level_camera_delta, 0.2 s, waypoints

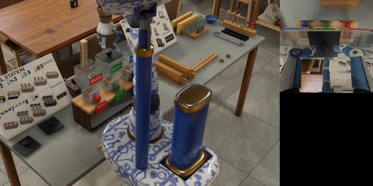R -147 943 1554, 1 100 2, -95 2 -30, 43, tips 0 -30 147, 25 15 146, -26 15 147. Base. Camera 1342, 1 62 79, 100 -1 0

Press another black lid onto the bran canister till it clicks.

R469490479500500500499t500501500i500500500m499500500 B500500500
